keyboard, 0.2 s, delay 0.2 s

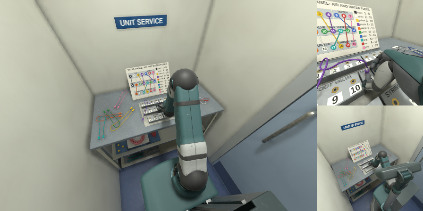R 11 697 637, -53 77 37, 50 -7 86, 11, tips 18 29 107, 17 66 108, 6 43 74. Base. Head -19 47. Camera 740, 0 73 68, 100 0 0

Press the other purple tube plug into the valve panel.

> a7 r25 s11 q5 l6 z2
